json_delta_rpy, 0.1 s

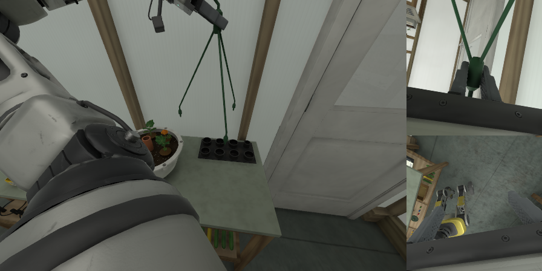R 349 -316 1317, 0 0 -100, 0 -100 0, 110. L 386 414 1338, 77 -40 -50, 46 89 0, 21. Base. Head 55 38. Camera 90 70 1325, 45 64 -62, 82 -57 0

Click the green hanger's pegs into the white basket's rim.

{"right": {"position": {"x": 0.3, "y": 0.4, "z": 0.0}}, "left": {"position": {"x": -0.5, "y": 0.4, "z": 0.0}, "grip": 0.00}, "base": {"forward": 0.0, "left": 0.0, "turn_left": 3.1}}
